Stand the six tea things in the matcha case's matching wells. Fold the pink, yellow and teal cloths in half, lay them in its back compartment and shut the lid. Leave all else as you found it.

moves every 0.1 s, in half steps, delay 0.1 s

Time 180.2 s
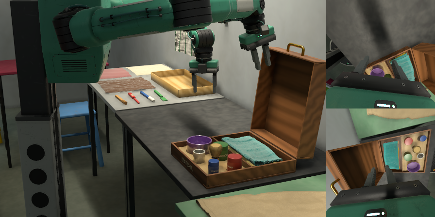C517 R587582647528595511410530468029e518526565 L542627721504600499593496464077e507540803

R533430551501500492503 L459490548503536504507
R536438559501500492500 L457490546501536504500
R539444560503500493500 L456488542501534504508
R547454561503500493500 L454488538502534502500
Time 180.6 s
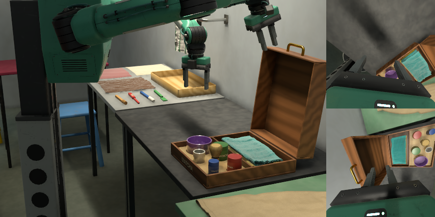C517 R596569659533594512412535468032e522521577 L533625731501600499581499441092e498539812

R555466558503500493500 L453488534502536502509
R562482554 L455488532500536500500
R570496551501500496500 L456488530500536500506
R567510545501500496500 L460490527502532500500
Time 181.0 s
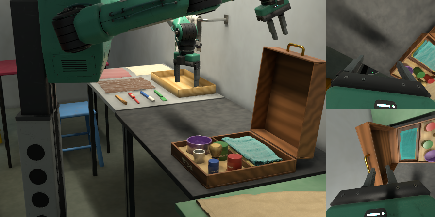C517 R609564671536592513413538468032e527521595 L524623738501600499562499421107e488539820

R559514537 L464490524502528500503e469496518
R544512523e510516569 L472492517500522500500e476494514
R529508513 L481494509500516500500
R513502504 L488496502
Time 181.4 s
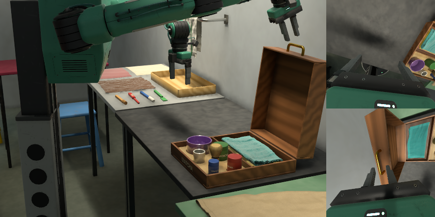C517 R620567678537592513413539469032e530524609 L518622743501600499548499412110e482538824

L494498499
R499498496
hold
hold
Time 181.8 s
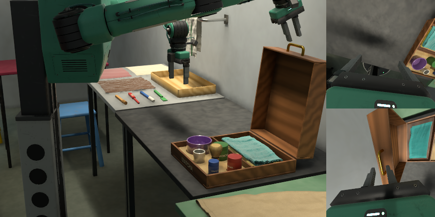C517 R621567678537592513414539469032e530524609 L518622743500600500547500412110e482538824

hold
hold
R495496495
R495496493
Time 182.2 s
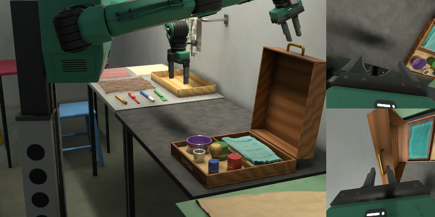C517 R620567678537592513414539469032e530524609 L518622743500600500547500412110e481538824

hold
R497498496
hold
hold
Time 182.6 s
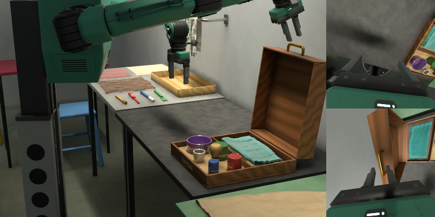C517 R620567678537592513414539469032e530524609 L518622743500600500547500412110e482538824

R500504498
R502510498
R504518499
R506522501500500500497
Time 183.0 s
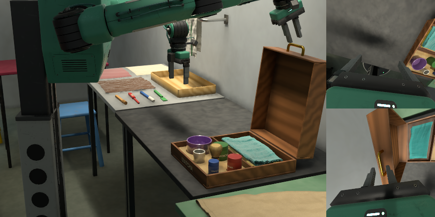C517 R621569678537592513414539469032e530526610 L518622743500600500547500412110e482538824

R508524501
R508522501
R506520501
R504518501
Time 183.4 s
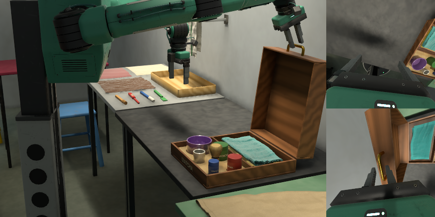C517 R624575679537592513414539468029e531529612 L518622743500600500547500412110e482538824

R504514499
R502510498
hold
hold
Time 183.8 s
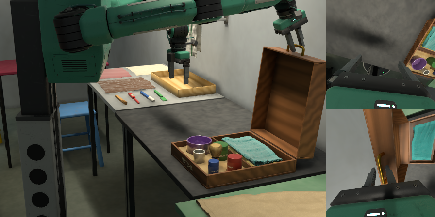C517 R625577679537592513414539469029e531530613 L518622743500600500547500412110e482538824

R497496496500502500496
hold
R498498498500500500496
hold
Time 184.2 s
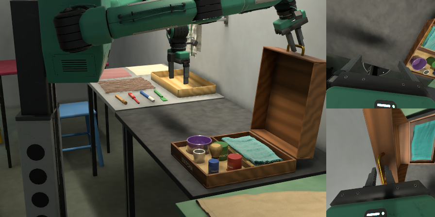C517 R625577679537592513413539469021e531530614 L518622743500600500547500412110e482538824

R495498497502500500496
hold
R495498497500500500496
hold
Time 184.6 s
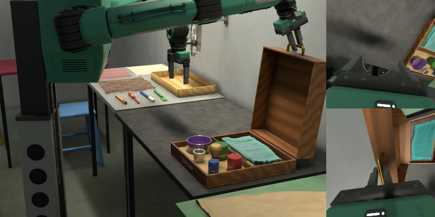C517 R625577679537592513413539469013e531530613 L518622743500600500547500412110e482538824

R498496498500500500497
hold
R500496498500500500497
hold
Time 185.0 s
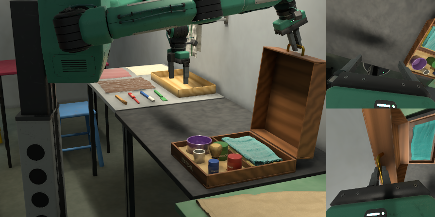C517 R624578679536592513413538469010e531530614 L518622743501600500547500412110e482538824

hold
R500496498502500498500
hold
hold
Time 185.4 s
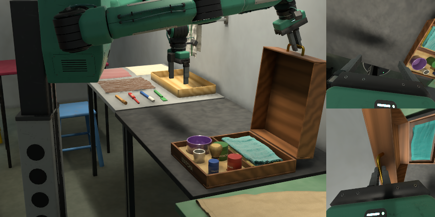C517 R624578679536592513413539469010e531530613 L518622743501600500547500412110e482538824

R489494494
R476492490
R461488484
R448488481
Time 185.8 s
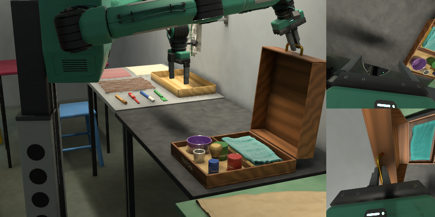C517 R621577678537592513414539469010e531529607 L518622743500600500547500412110e482538824

R444488479
R446492479
R448494481
R448496481498502502500
